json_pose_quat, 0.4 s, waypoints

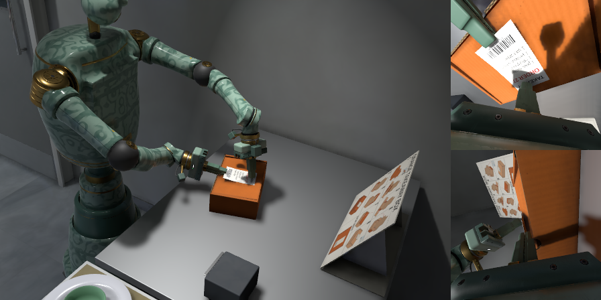R 542 17 91, 97 19 -16, -16 -4 -99, 0. L 645 34 102, 22 -21 -95, 58 81 -5, 0. Base. Camera 980 -1149 980, -29 79 -54, 92 38 6
{"right": {"position": [0.542, 0.017, 0.091], "rotation": [0.499, -0.593, 0.479, -0.413], "gripper": 0.000}, "left": {"position": [0.645, 0.034, 0.102], "rotation": [0.139, 0.297, 0.942, -0.069], "gripper": 0.000}, "base": [0.000, 0.000, 0.000]}

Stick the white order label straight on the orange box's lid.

{"right": {"position": [0.541, 0.017, 0.091], "rotation": [0.498, -0.593, 0.480, -0.413]}, "left": {"position": [0.645, 0.034, 0.093], "rotation": [0.140, 0.297, 0.942, -0.069]}, "base": [0.000, 0.000, -0.001]}
